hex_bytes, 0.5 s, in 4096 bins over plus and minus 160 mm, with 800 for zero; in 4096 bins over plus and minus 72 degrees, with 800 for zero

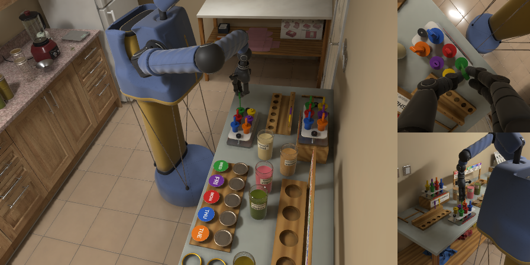R 111 1162 1560, -9 99 7, -44 -11 89, 5, tips 0 -10 176, 15 12 178, -15 23 178. Base. Camera 1397, -8 68 73, 99 11 0

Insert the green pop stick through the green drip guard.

7F67F68968008027EBFFF800800800800800800800800800800800800
